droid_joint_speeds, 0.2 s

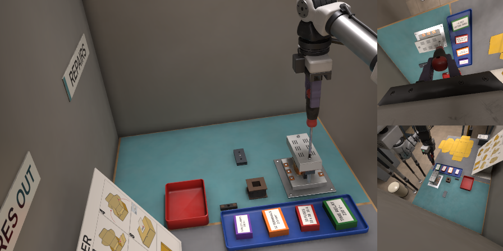R joints -62 108 56 122 -124 -107 -68, 565 -25 283, 0 0 -100, 4 100 0, 31. Torso joints 621. Base. Camera 846 821 785, 2 -85 -53, -99 6 -13

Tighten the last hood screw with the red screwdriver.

[0.00, 0.01, 0.00, -0.01, 0.01, 0.01, 2.27, 0.80, -0.002, 0.000, 0.000, 0.00]
